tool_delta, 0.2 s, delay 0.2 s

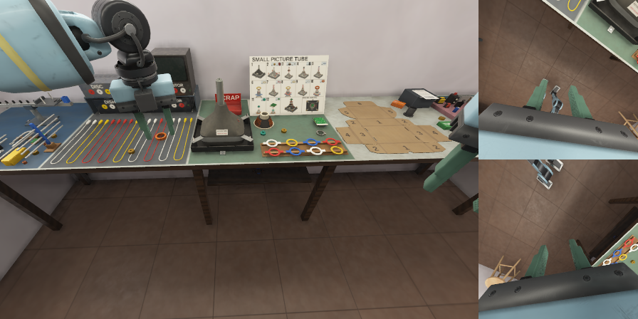R 292 203 146, 0 100 0, -75 0 66, 42. L -191 262 366, 0 100 0, 94 0 35, 42. Base. Head 0 44. Camera 553, 0 70 72, 100 0 0

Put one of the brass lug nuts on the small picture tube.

R426431562500500563500 L496532606500500470500 B500500500
